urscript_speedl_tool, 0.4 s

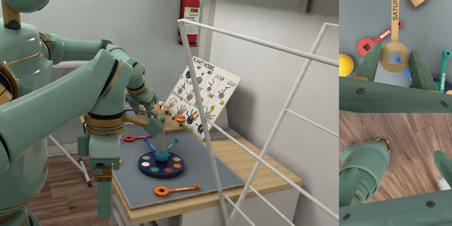R -92 356 516, 0 100 0, 15 0 -99, 110. L -67 459 1171, 19 87 46, 92 1 -40, 42. Base. Camera 601, 2 36 93, 100 -7 0

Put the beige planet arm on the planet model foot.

speedl(in_tool([0.000, 0.000, 0.000, 0.00, 0.00, 0.00]), a=5) # right
rq_move(0) # right
speedl(in_tool([-0.116, 0.214, -0.140, -0.69, -0.01, 1.21]), a=5) # left
rq_move(181) # left
set_base([0.000, 0.000, 0.000])
